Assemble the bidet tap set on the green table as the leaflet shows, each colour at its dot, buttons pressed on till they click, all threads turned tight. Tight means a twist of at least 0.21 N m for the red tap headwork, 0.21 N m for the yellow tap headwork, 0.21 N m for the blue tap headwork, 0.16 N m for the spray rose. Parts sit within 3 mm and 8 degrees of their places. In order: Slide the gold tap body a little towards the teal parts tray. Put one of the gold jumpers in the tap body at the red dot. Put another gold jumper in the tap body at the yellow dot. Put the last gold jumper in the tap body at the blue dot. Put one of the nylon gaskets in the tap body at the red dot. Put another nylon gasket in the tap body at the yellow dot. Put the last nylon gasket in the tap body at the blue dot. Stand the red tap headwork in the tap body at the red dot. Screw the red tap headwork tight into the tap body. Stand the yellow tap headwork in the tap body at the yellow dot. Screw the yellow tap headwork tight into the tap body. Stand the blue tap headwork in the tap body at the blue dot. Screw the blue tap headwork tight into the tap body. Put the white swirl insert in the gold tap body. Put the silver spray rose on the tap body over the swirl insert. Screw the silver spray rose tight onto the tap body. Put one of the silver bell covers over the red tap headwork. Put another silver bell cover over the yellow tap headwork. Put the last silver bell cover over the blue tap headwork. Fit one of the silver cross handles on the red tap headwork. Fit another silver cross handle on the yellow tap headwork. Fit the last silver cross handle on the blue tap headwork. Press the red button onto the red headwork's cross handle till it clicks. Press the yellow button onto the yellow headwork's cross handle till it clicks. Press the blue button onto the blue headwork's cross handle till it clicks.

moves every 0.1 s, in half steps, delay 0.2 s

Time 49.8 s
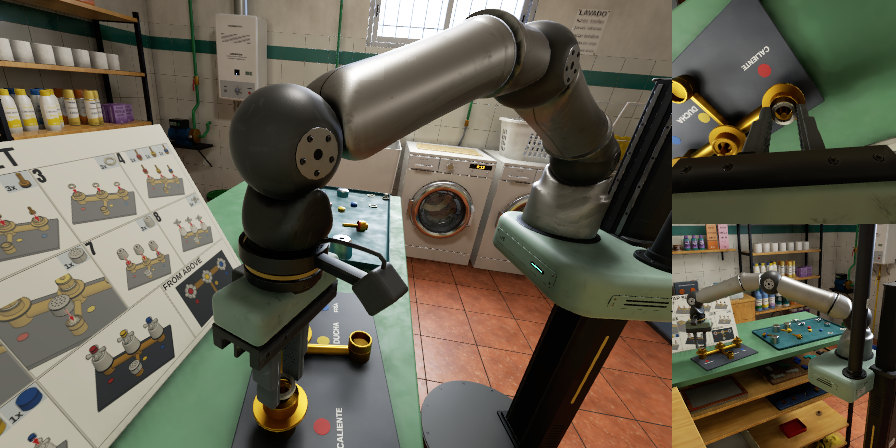C523 R489567302500600500451500413026e557487358

R500512500
R500508500
R500504500
R500504500
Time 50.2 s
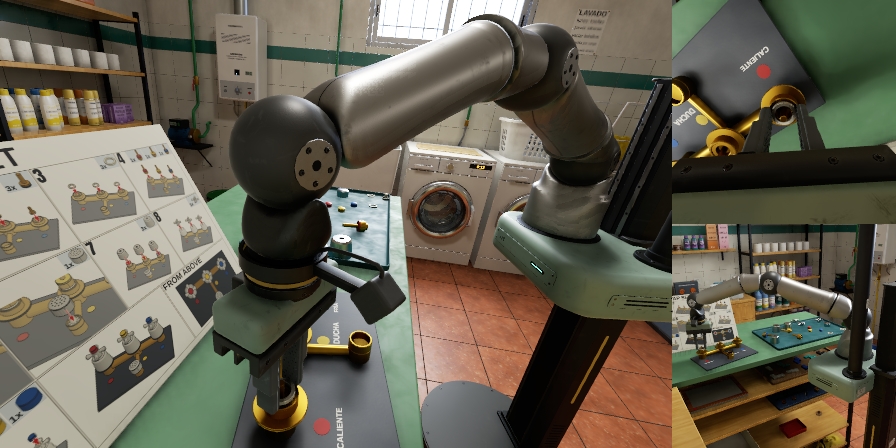C523 R489569302500600500451500413026e557488358

hold
hold
R500502500500500500513
hold
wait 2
